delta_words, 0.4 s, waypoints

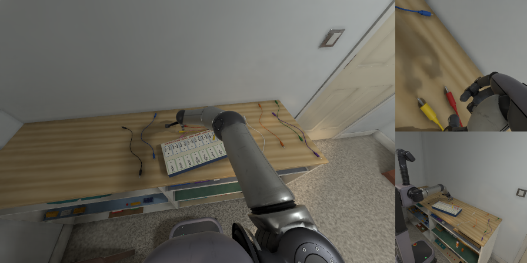R -93 622 526, 0 100 0, -13 0 99, 13, tips 14 21 91, 14 58 91, 6 36 63, -8 34 56. Base. Head -8 52. Camera 675, 0 79 61, 100 0 0

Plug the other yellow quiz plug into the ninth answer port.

R left 11 down 50 near 1 cw 5 close 1t500500500i500500500m500500500r501500500 B500500500
